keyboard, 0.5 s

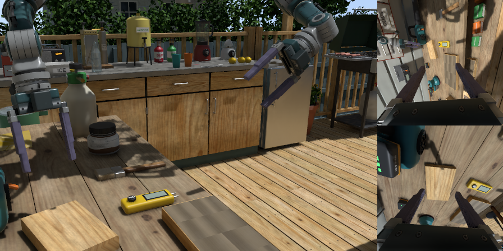R -274 281 677, 19 96 -20, 75 -1 67, 80. L 166 171 854, -72 61 -33, 54 79 29, 80. Camera 431, 0 29 96, 100 -1 0

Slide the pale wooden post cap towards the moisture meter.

R> f45 L> f46
